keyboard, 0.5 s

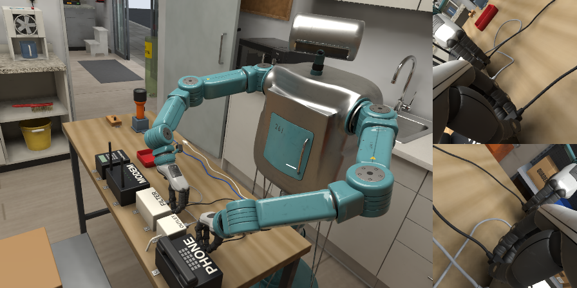R -62 624 758, -5 99 -11, 65 -5 -75, 8, tips 16 35 124, 22 59 125, 4 58 125. L 40 625 611, -10 99 1, 52 6 -85, 8, tips 15 -35 124, 20 -58 125, 4 -58 125. Base. Camera 1520, 5 46 89, 99 -10 0

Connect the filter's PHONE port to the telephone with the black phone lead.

R> a4 s2 x8 L> a4 s3 x8
